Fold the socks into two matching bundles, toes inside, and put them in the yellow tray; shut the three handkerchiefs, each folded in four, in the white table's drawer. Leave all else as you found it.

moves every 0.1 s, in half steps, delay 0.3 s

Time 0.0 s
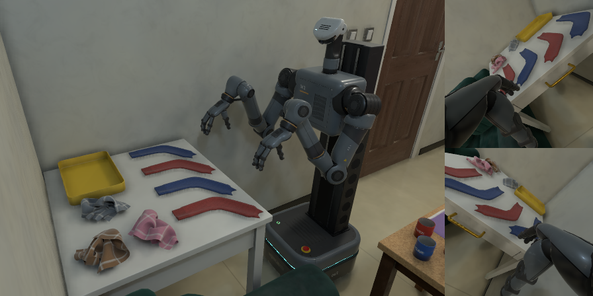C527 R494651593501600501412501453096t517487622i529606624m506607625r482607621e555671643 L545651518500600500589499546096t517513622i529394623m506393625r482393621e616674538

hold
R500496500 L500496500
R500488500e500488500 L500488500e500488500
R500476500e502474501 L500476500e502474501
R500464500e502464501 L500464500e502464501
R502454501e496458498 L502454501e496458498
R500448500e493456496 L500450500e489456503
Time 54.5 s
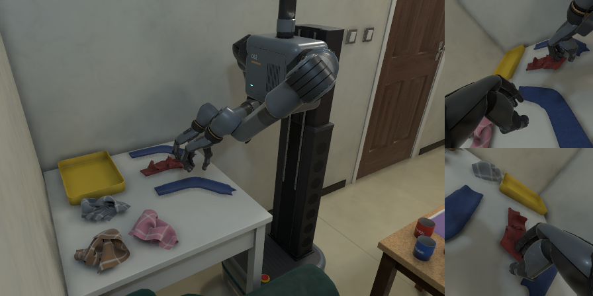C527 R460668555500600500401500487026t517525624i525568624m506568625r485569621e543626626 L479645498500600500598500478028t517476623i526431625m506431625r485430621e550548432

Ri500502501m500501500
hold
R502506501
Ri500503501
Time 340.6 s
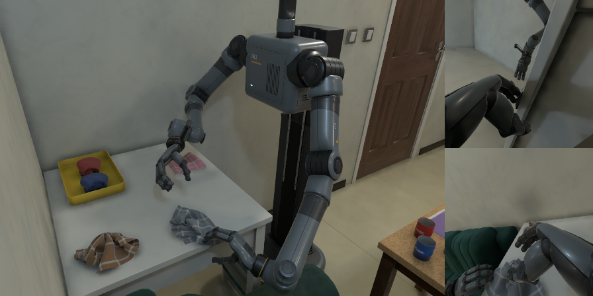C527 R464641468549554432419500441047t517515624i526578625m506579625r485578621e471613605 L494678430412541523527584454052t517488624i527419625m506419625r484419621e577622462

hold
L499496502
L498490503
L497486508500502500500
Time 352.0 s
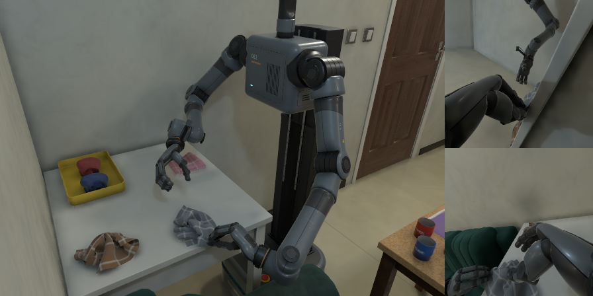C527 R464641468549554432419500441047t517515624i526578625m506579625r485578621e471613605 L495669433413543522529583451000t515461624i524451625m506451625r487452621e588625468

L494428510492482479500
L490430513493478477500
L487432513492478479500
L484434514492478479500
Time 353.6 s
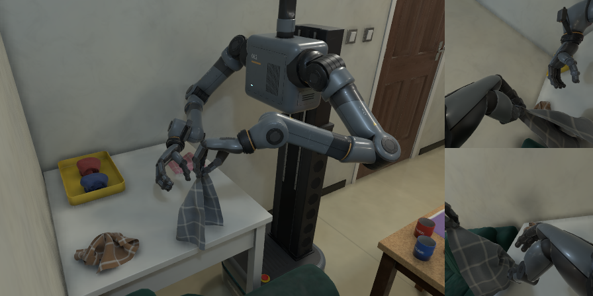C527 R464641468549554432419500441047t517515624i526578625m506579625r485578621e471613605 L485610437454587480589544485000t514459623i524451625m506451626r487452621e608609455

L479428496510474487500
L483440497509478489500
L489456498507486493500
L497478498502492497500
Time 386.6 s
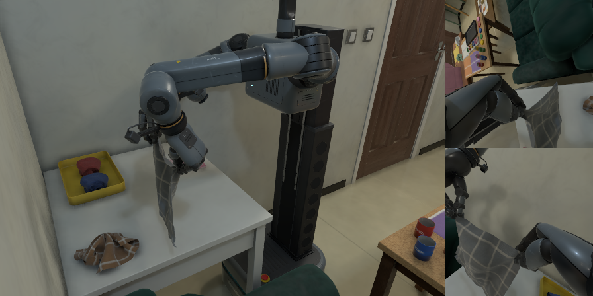C527 R448603466494593463425471440000t514544623i524550625m506552627r487548621e452585586 L474603422472578557415452524000t514457623i524450625m506450626r487452621e548536436

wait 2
R501512506500502504500 L501512506502498501500
R505528510500506507500 L503526511
R513542517501512510500 L509540515
R522550521503514511500 L517550518
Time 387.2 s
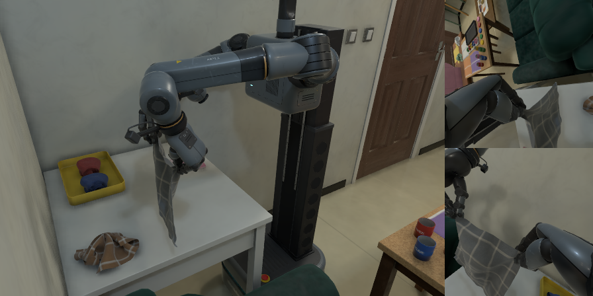C527 R448604466492592463425470441000t514544623i524550625m506552627r487548621e452586587 L474604422471577557415452523000t514457623i524450625m506450626r487452621e549536435

R531550522499508509500e513526510 L530552521
R537548523498502508500e511524516 L537548523
R541546525496502507500e512528519 L539542524
R543544526497500505500 L541542525501500498500
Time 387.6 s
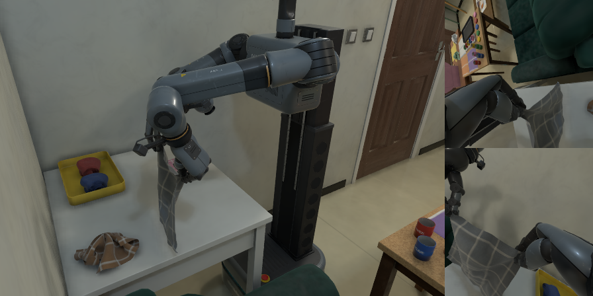C527 R452614471483592464423464447000t514544623i524550625m506552627r487548621e455592588 L478614426471577557415452523000t514457623i524450625m506450626r487452621e553539433

R541542525498500503500 L540542522
R542544524 L540544522
R542544524499500502500 L542544524e529500495
R543542526498500503500 L544542525e528498496
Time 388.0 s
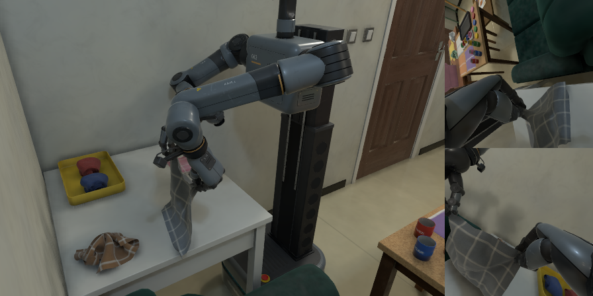C527 R460623475479590462425460448000t514544623i524550625m506552626r487548621e457597591 L486623431472577557415452522000t514457623i524450625m506450626r487452621e559539432

R543542526498500503500 L541540525
R543542526 L541540525
R541542525499500502500e516518512 L542542524
R541542525498500503500e514518511 L542542524
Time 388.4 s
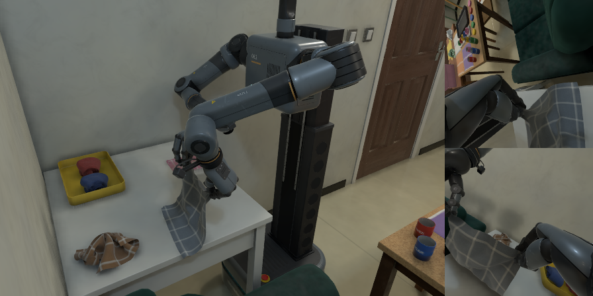C527 R471633482476589460426457449000t514544623i524550625m506552626r487548621e462604595 L496633437472577557415452522000t514457623i524450625m506450626r487452621e566540430

R541542525e517520511 L542542524
R544542525499500502500e520522510 L543542526
R544542525499500502500e523522509 L543540526
R543542526499500502500e521522508 L542540524
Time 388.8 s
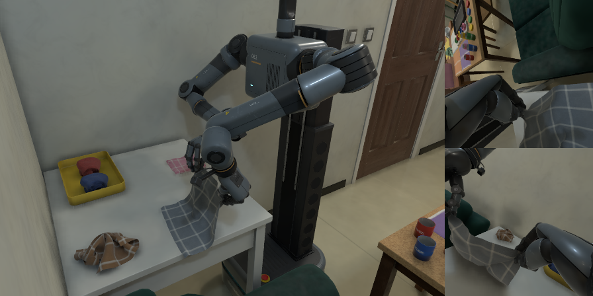C527 R480642487475588459426455449000t514544623i524550625m506552626r487548621e466609598 L506642443472577557415452522000t514457623i524450625m506450626r487452621e572542429

R543542526498500503500e521520508 L542542524
R539540524 L541540525
R532532520499500502500 L532532520
R524522515 L525522513
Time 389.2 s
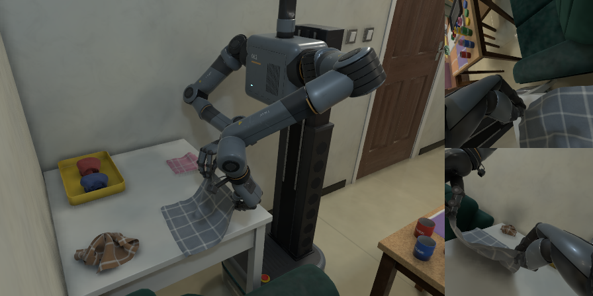C527 R490651493473587458428453450000t514544623i524550625m506552626r487548621e470613600 L515652448472577557415452522000t514457623i524450625m506450626r487452621e576544429

R512512507 L512512507
R503504502 L503504502
L500500500
hold
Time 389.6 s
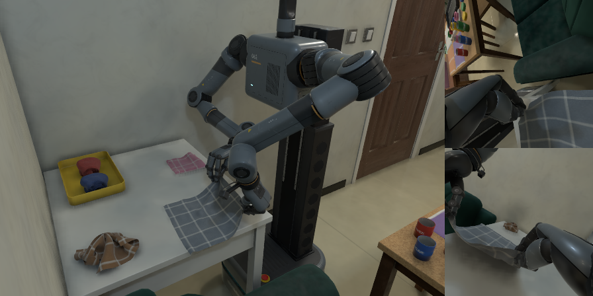C527 R495656496472586457428452450000t514544623i524550625m506552626r487548621e473616601 L520656451472577557415452522000t514457623i524450625m506450626r487452621e578545429

hold
hold
R497492498503500495500 L493490496
R490482496506500490500 L486482492
R481472493509500485500 L476474485501500498500
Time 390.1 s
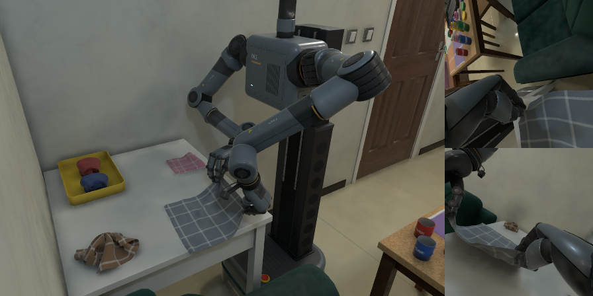C527 R495657496472586457428452450000t514544623i524550625m506552626r487548621e474616601 L521657452472577557415452522000t514457623i524450625m506450626r487452621e578545429

R474468489513500480500e479482496 L469470481
R470472484517500476500e477480491 L463474477502500497500
R465480481517500476500e479480489 L458480476502500497500
R459488479517500476500 L456488475503500495500
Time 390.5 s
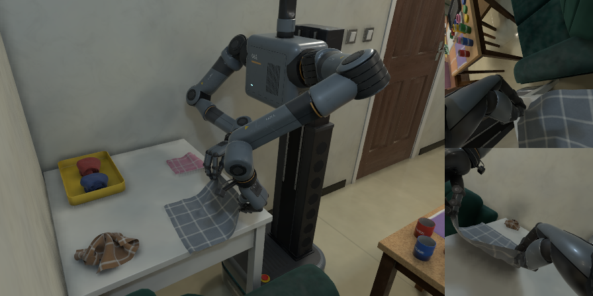C527 R491652494483591464423464447000t514544623i524550625m506552626r487548621e471614601 L516652448472577558415453522000t514457623i524450625m506450626r487452621e577544429

R454492476517500476500 L454494476504500493500
R452494475516500477500 L454496476503500492500
R451496472516500477500 L455498477503500492500
R453498473516500477500e479476473 L457500478504500493500
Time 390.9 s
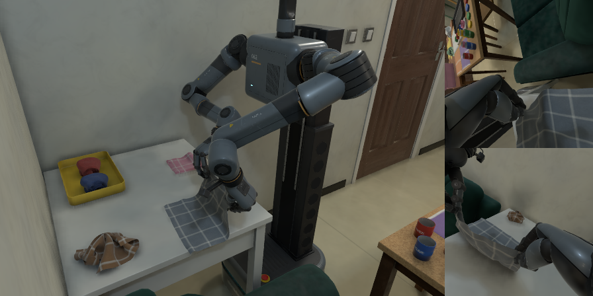C527 R483649490501597476418487444000t514544623i524550625m506552626r487548621e466609599 L506649443476577560413456521000t514457623i524450625m506450626r487452621e568545429

R454502476517500476500e480474471 L457504478504500493500
R455512477519500474500e486478470 L457510478504498493500
R457520478519500474500e490482466 L460518480504498493500
R460524478517502476500 L464526482501500494500
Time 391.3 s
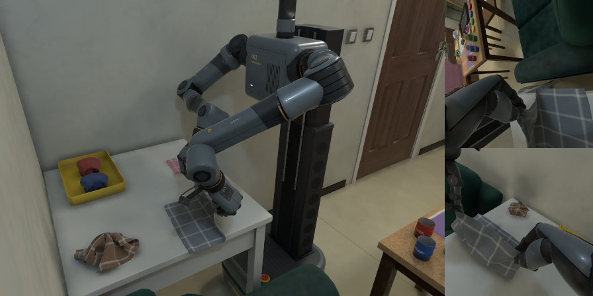C527 R475649486516598487418506443000t514544623i524550625m506552626r487548621e463606595 L498649439480576561411460521000t514457623i524450625m506450626r487452621e559548430

R462528479517500476500 L464530482501500494500
R465534481517500476500 L468532483504500493500
R467536482517500476500 L472534485503500495500
R470540484517500476500 L473538486501500494500
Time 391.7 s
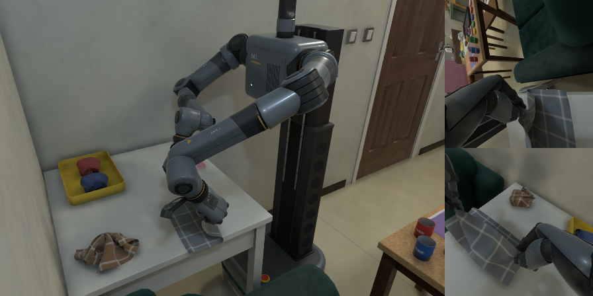C527 R465654481538592502422533447000t515544623i524551625m506552626r487548621e461601585 L488654434484575564408464519000t514457623i524450625m506450626r487452621e544558434

R472540485516500477500 L475542487501500494500
R479536489513500482500 L480536490
R485526493508502486500 L487526494501498498500
R494512499
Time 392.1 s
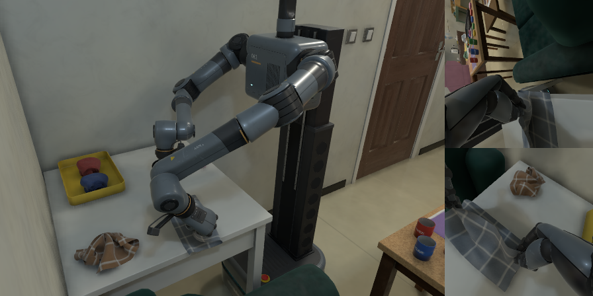C527 R459663477555582514431554452000t515544623i524551625m506552626r487548621e463599573 L483663431488574566407469519000t514457623i524450625m506450626r487452621e532570442

hold
L501498498
R500500500 L500500500
hold
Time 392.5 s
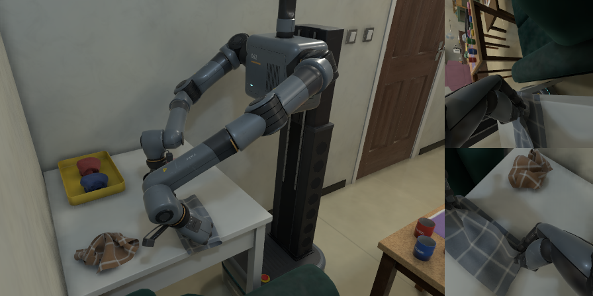C527 R457666476560578517434560455000t514544623i524551625m506552626r487548621e464599568 L481666430488574566406469518000t514457623i524450625m506450626r487452621e528576447

hold
hold
hold
L501494498
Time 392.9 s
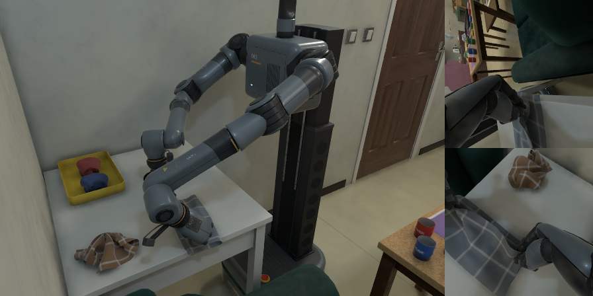C527 R457666476560578516434560455000t514544623i524551625m506552626r487548621e464599568 L481666430488574566407469518000t514457623i524450625m506450626r487452621e528576447

L501488498
L503482499
L504478500
L509478501e509470485
L511480505e511470483
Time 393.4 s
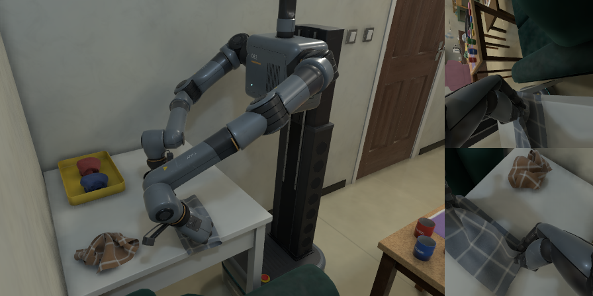C527 R457666476560578516434560455000t514544623i524551625m506552626r487548621e464599568 L481665430488574566407469518000t514457623i524450625m506450626r487452621e529575446

L511486505e517478484
L511492505
L508496502501502498500
hold
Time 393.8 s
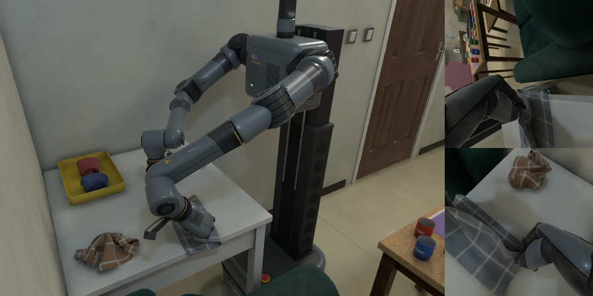C527 R457666477560578516434560455000t514544623i524551625m506552626r487548621e464599568 L483660430488574566407469518000t514457623i524450625m506450626r487452621e533568442

hold
hold
Ri498476488
Rt507529485i498481491m500488493r500503500 Lt507471485i499518491m500509494r500497500
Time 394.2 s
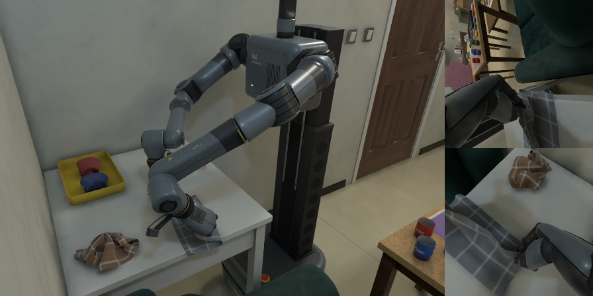C527 R457666476560578516434560455000t514544623i524551625m506552626r487548621e464599568 L484659431489574566407469518000t514457623i524450625m506450626r487452621e533567441

Rt504507495i500497497m500501497r499508500 Lt504491495i500499499m500497497r499489501
Rt503487500i501513499m500513498r498517500 Lt503512500i501486500m500486499r499485500
Rt503481501i502517501m500513499r499514500 Lt503518501i502482500m500483499r498482501
Rt503478502i502518500m500515499r499508499 Lt503521501i502482499m500484499r499489499
Rt501488501i501510500m500508500r499507500 Lt501512501i501491500m500492500r499494499
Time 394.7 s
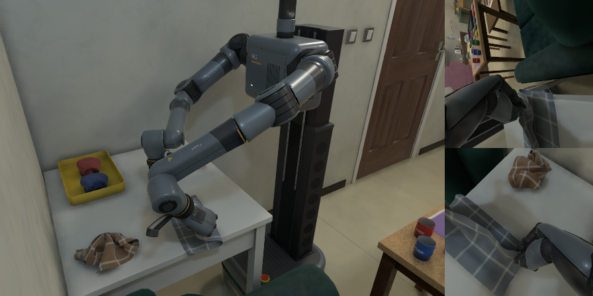C527 R457666477560578516434560455000t514544622i524552625m506554626r487552621e464599568 L484659431489574566407469518000t514457622i524448625m506447625r487446622e533567441

Rt500497500i500502499m500503500 Lt500503500i500498500m500498500r500498499
Ri500499500
hold
hold
